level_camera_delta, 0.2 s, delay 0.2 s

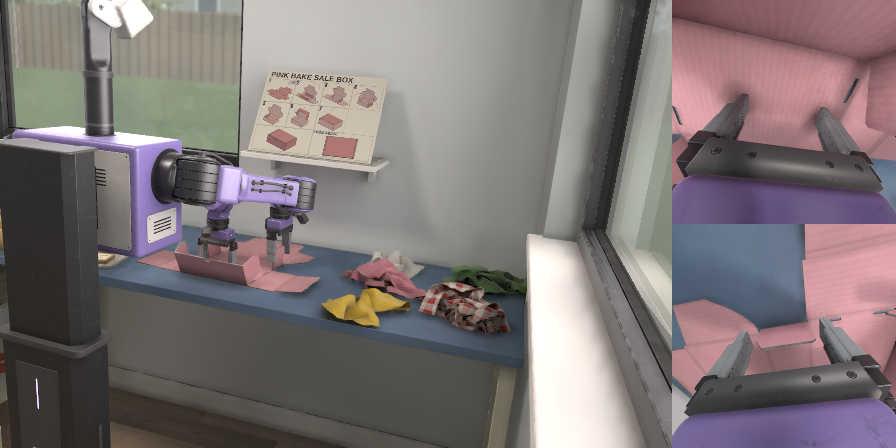R -142 580 1788, 1 100 0, -35 0 -94, 94. L -329 614 1736, 0 100 1, -94 0 35, 94. Base. Camera 629, 2 25 97, 100 -7 0

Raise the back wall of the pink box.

R501506502500500500500 L499518499499500500500 B500500500
